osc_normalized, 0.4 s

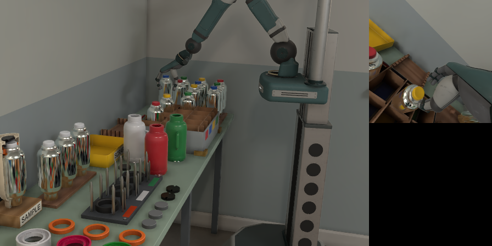R 581 -92 220, 2 0 -100, 98 -20 2, 52, tips 15 13 124, 24 80 126, 7 81 125. Base. Camera 312 2149 689, 8 -96 -27, -100 -9 4

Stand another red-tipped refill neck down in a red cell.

[-0.044, -0.526, 0.083, 0.000, -0.004, -0.245, -0.08, 0.000, 0.000, 0.000, 0.000, 0.000, 0.000, 0.000, 0.000, 0.000, 0.000, 0.000, 0.000]
